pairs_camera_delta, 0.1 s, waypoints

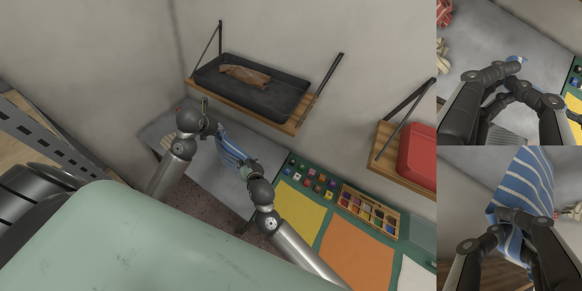R 124 72 699, -3 -30 95, -92 38 9, 0, tips 0 -5 144, 23 -9 142, 0 11 150, -23 -7 142. L -18 -72 661, 26 -1 97, 96 10 -25, 0, tips 0 4 141, 23 5 142, 0 -10 150, -23 10 142. Base. Head 23 54. Camera 814, 0 -58 -81

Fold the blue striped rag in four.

R: position x=+16 y=+3 z=-32 rotation rx=-5.0 ry=+1.7 rz=-7.4 thumb thumb_x=+0 thumb_y=+19 thumb_z=-11 index index_x=+0 index_y=-1 index_z=+0 middle middle_x=+0 middle_y=-20 middle_z=-8 ring ring_x=+0 ring_y=-2 ring_z=-1 | L: position x=+0 y=+11 z=+3 rotation rx=-2.9 ry=-0.1 rz=-4.9 grip=+1 thumb thumb_x=+0 thumb_y=-11 thumb_z=-7 index index_x=+0 index_y=+0 index_z=+0 middle middle_x=+0 middle_y=+19 middle_z=-8 ring ring_x=+0 ring_y=-1 ring_z=-1 | base forward=+0 left=+0 turn_left=+0.0 | head pan=-0.1 tilt=-0.1
